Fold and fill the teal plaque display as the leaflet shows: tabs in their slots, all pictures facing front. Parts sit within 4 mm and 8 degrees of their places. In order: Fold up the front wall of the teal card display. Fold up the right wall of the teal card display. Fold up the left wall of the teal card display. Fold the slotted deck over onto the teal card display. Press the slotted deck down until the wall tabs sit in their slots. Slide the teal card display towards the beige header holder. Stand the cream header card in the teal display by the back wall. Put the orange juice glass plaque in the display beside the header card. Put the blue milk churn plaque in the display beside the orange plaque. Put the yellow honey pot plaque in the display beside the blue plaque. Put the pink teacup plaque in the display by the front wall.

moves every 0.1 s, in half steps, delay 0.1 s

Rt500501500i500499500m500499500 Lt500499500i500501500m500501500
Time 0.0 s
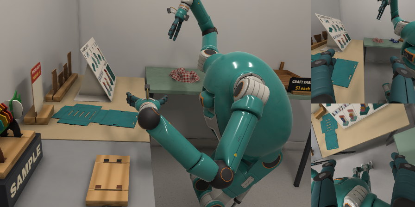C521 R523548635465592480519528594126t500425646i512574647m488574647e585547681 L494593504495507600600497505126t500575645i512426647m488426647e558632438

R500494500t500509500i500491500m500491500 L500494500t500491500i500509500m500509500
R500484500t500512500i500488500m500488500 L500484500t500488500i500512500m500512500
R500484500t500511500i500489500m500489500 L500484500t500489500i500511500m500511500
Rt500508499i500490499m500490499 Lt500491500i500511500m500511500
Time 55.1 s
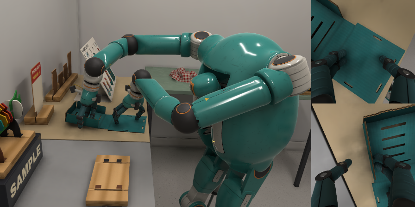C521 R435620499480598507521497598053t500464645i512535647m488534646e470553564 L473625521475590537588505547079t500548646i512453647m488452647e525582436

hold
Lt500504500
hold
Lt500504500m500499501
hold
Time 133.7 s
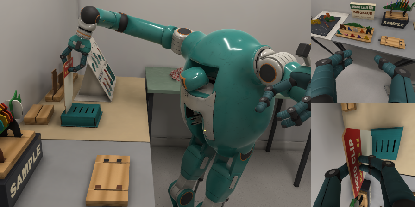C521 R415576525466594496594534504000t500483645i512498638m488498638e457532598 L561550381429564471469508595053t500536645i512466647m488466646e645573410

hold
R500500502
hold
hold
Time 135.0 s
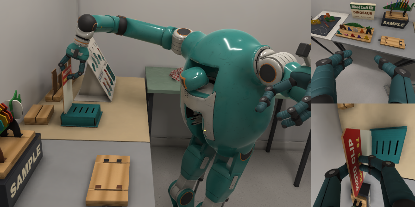C521 R414584525467594497594533504000t500483645i512498638m488498638e456536598 L561550381429564471469508595053t500536645i512466647m488466646e645573410

Rt500494500i500506504m500506504
Ri500508504m500508504
Rt500494499i500508504m500508504
Rt500495500i500509504m500509504
Rt500499500i500509504m500509504
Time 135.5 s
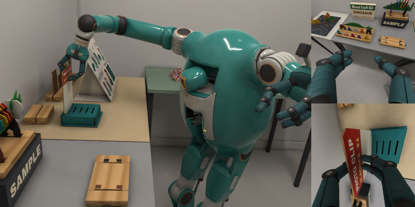C521 R414584525467594497594533504010t500477645i512505642m488505642e456536598 L561550381429564471469508595053t500536645i512466647m488466646e645573410

Ri500509503m500509503
Rt500502500i500508502m500508502
Ri500507501m500507501
Ri500506501m500506501
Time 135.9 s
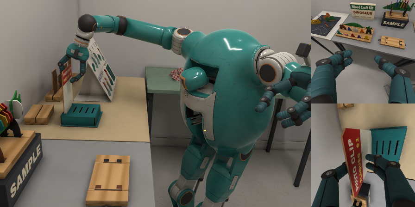C521 R414584525467594497594533504020t500477645i512514645m488514646e456536598 L561550381429564471469508595053t500536645i512466647m488466646e645573410

Ri500504501
hold
hold
R500492500
R500482500
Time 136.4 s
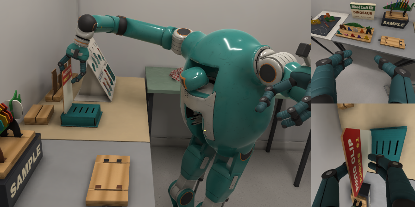C521 R414584525467594497594533504024t500478645i512519646m488519646e456536598 L561550381429564471469508595053t500536645i512466647m488466646e645573410

R500464500
R500448500
R500438500
R502438500e505470494
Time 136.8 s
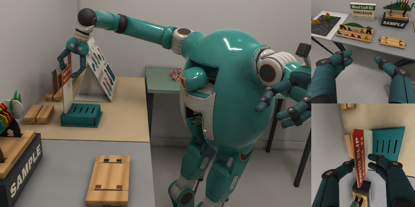C521 R414576525467594496594533504024t500478645i512519647m488519646e456533597 L561550381429564471469508595053t500536645i512466647m488466646e645573410

R510436501
R518438502
R514464502
hold
